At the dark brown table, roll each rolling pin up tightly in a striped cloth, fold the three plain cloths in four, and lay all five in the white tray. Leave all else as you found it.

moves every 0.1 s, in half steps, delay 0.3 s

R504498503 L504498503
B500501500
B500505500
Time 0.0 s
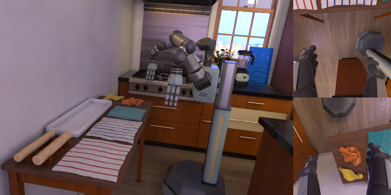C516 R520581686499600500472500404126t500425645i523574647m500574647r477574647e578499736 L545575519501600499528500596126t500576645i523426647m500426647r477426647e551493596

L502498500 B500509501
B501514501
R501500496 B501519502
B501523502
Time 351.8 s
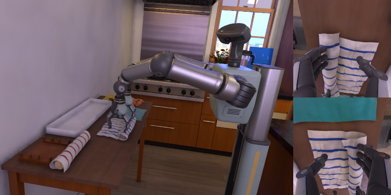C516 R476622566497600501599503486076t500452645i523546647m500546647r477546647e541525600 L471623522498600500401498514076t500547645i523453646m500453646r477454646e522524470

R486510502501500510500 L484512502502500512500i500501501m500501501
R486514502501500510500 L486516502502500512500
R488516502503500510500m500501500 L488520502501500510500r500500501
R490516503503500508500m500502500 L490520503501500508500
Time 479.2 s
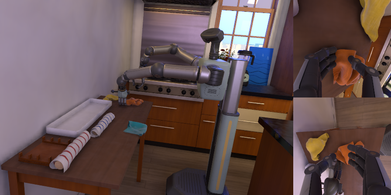C516 R488597701476597503596524487031t500475645i523523646m500523647r477523646e566515739 L465630672507584554512446583029t500525645i523478647m500477646r477478647e528546593

L504502499i500499500
hold
L504502499498500500500t500501499i500498500m500498500r500497500
L506504501488502500500t500502499i500496500m500496500r500495500
L505504505475500503500m500495501r500495501
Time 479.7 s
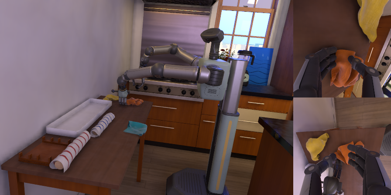C516 R488597701476597503596524487031t500475645i523523646m500523647r477523646e566515739 L466630674507584554512446583029t500525645i523478647m500478647r477478646e528547594

L507506507469500504500i500494501m500494501r500494501
L507504507471500504500t500501500m500494501e538526576
L508504503481500504500i500494501m500494501
Lm500495501r500495501
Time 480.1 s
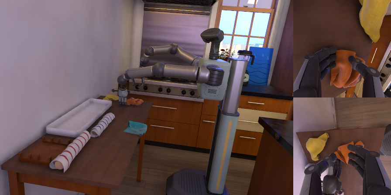C516 R488597701476597503596524487031t500475645i523523646m500523647r477523646e566515739 L466630674506590543513457589031t500526645i523477646m500477646r477477646e533548606

hold
hold
L505504491t500499500i500499501m500499501r500499501
L503506490t500496500i500504500m500504500r500503500e503522508
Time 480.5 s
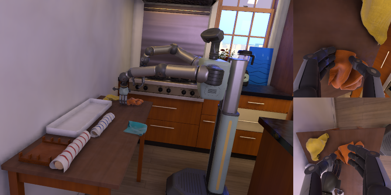C516 R488597701476597503596524487031t500475645i523523646m500523647r477523646e566515738 L466630676505594532514467593033t500526645i523475646m500475646r477475646e536549612

L504506488r500504500e507526509
L503506490500500500500t500496500i500504500m500504500r500504500e503518504
L503506492t500496501i500504501m500504501r500503501
L503504492t500496501i500503501m500503501r500503501
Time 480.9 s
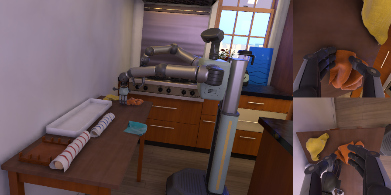C516 R489597701476597503596524487031t500475645i523523646m500523647r477523646e566515738 L466630675505595532514467594029t500525645i523477646m500478646r477477646e536550612

L505504493t500496500i500503501m500503501r500503501
L505504493t500494500i500504501m500504501r500504501
L505506493t500494499i500504500m500504500r500504500
L505506493i500504500m500505500r500504500
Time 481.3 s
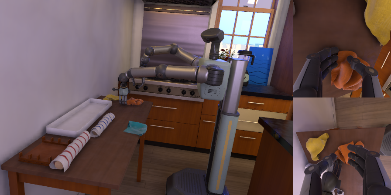C516 R488597701476597503596524487031t500475645i523523646m500523647r477523646e566515738 L465631674505595532513468594020t500521645i523483646m500483646r477482646e536550612

L505506493t500495500i500504500m500505500r500504500
L505504493t500495500i500504500
Li500503501m500504501r500503501
L506502497t500495500i500503501m500504501r500503501
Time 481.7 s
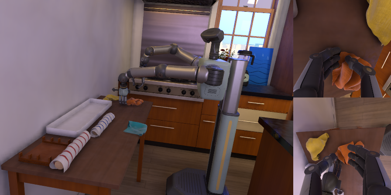C516 R488597701476597503596524487031t500475645i523523646m500523647r477523646e566515739 L465631673505595532514468594008t500515645i523488646m500489646r477488646e535550611

L506502499t500495500i500504501m500504501r500503501
Lt500495500i500504500m500505500r500504500
Lt500495500i500505500m500505500r500504500
Lt500494500i500505500r500505500
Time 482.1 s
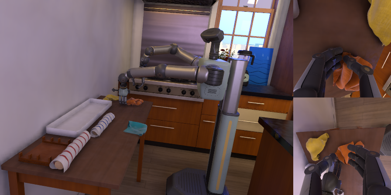C516 R488597701476597503596524487031t500475645i523523646m500523647r477523646e566515739 L465632672505595532513468594000t500510645i523493646m500494647r477492646e535550611

Lt500493499
Lt500495498i500501500r500501500
Lt500490496i500503499m500507498r500502499
Lt500486494i500505498m500509497r500504498
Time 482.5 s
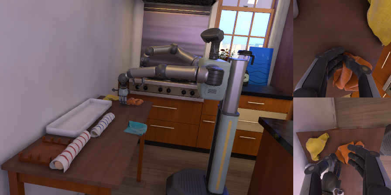C516 R488597701476597503596524487031t500475645i523523646m500523647r477523646e566515739 L465632673505595532514467594000t500509647i523498647m500496648r477497647e535550611

L506500497t500487493i500504498m500509496
L509492495498500502500t500498496i500492500m500498498r500493500
L509484491497502504500t500516499i500476502m500484499r500483501
L509478491497502506500t500521500i500471502m500478500r500470502
L509478491495502505500t500524500i500479500m500483499
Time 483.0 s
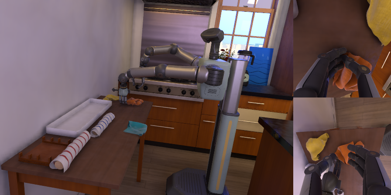C516 R488597701476597503596524487031t500475645i523523646m500523647r477523646e566515739 L465631673504595532514468594000t500507646i523503645m500495648r477501645e535548611

L513482494495502505500i500484500m500485499r500483500
L515486496495502505500m500492499
L513488494493504505500i500495500r500497500
L515490496493504505500t500502500i500498500
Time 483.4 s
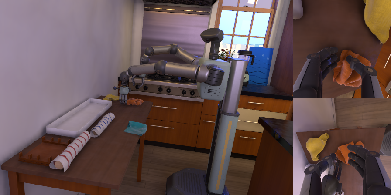C516 R488597701476597503596524487031t500475645i523523646m500523647r477523646e566515739 L466628672502596529516471594032t500526645i523476647m500476647r477474647e534541608

L518490500493504507500
L520492501491504507500
L520494501491504507500e508496515
L518494500491504505500e510504519
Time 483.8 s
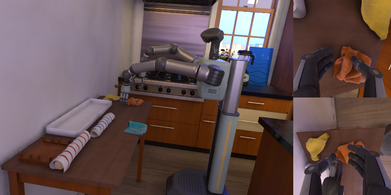C516 R488597701476597503596524487031t500475645i523523646m500523647r477523646e566515739 L469626672498597525520476595045t500532645i523469647m500469647r477469647e534536607

L516494500494504503500e508508517
L514498502496502503500
L512506502496500501500
L508512499
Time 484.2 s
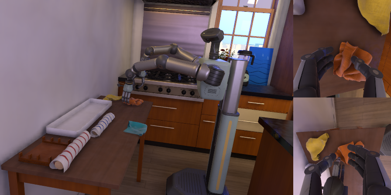C516 R488597701476597503596524487031t500475645i523523646m500523647r477523646e566515739 L472625672494598518524484596045t500533645i523469647m500469647r477469647e535534609

L506520499498500500500
L506526499
L506528499
L503522496
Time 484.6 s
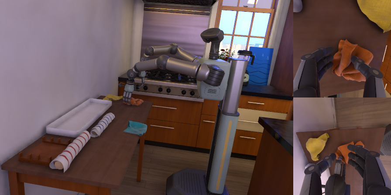C516 R488597701476597503596524487031t500475645i523523646m500523647r477523646e566515738 L473627673493599516524486596045t500533645i523469647m500469647r477469647e536536612

hold
Lr500498501
hold
Lr500496502
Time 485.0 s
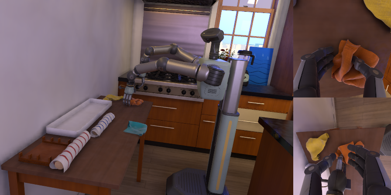C516 R489597701476597503596524487031t500475645i523523646m500523647r477523646e566515738 L474631673493599515524487596045t500533645i523469647m500469647r477471645e537539613

L506510501
Lt500498500i500503500m500502500r500499502
L504512501t500495500i500505500m500505500r500502502
L504514501502500500500i500505500
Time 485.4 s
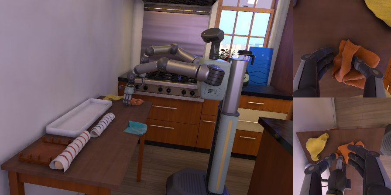C516 R489597701476597503596524487031t500475645i523523646m500523647r477523646e566515738 L474631673494599514524488596045t500532645i523470647m500469647r477471645e537539613

Lt500495500i500505500m500505500r500503502
L506512503t500495500i500505500m500505500
Li500505500m500505500r500502501
Lt500496500i500505500m500505500r500503501
Lt500496500i500505500m500505500
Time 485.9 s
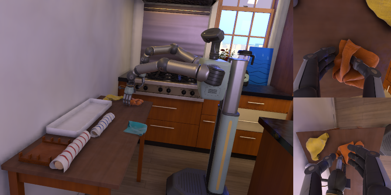C516 R489597701476597503596524487031t500475645i523523646m500523647r477523646e566515738 L473631673494599514524488596034t500527645i523476647m500475647r477473645e537539614

Lt500496500i500505500m500505500
Lt500496500i500505500m500505500
Lt500496500i500505500m500505500
Lt500496500i500505500m500505500
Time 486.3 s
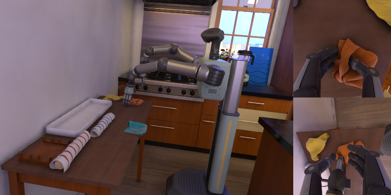C516 R489597701476597503596524487031t500475645i523523646m500523647r477523646e566515738 L473631672494599513524488596024t500523645i523481647m500481647r477474645e537539614

Lt500496500i500505500m500505500r500498502
Lt500496500i500505500m500505500
Lt500496500i500505500m500505500
Lt500496501i500505500m500505500r500498502
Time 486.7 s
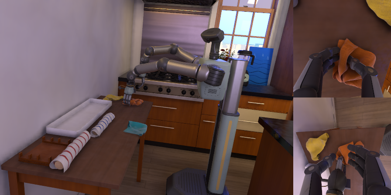C516 R489597701476597503596524487031t500475645i523523646m500523647r477523646e566515738 L473631672494599513524488596014t500519645i523487647m500487647r477473645e537539614

Lt500496501i500505500m500505500
Lt500495500i500506500m500505500r500498502
Lt500494500i500506500m500506500
L506510503t500494500i500506500m500506500
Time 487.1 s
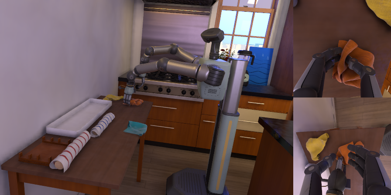C516 R489597701476597503596524487031t500475645i523523646m500523647r477523646e566515738 L473631673494599514524488596005t500515645i523493647m500492647r477473645e537539614

Lt500494499m500506499
Lt500495499
Lt500493497i500503498r500501501
Lt500489495i500504497m500508496r500503500
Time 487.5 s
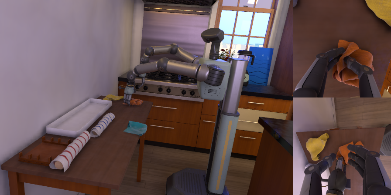C516 R489597701476597503596524487031t500475645i523523646m500523647r477523646e566515738 L474631673494599514524488596000t500512646i523499647m500494648r477472645e537539614

Lt500486493i500505497m500510495r500505500
hold
L506508503
Lm500511496
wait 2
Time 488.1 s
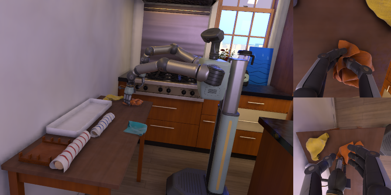C516 R488597701476597503596524487031t500475645i523523646m500523647r477523646e566515738 L473631673494599514524488596000t500510645i523504644m500493648r477475644e537539614

L506490499
L506474497504498503500
L501462490506494503500
L504458486506492503500t500488495
L504460482506492501500
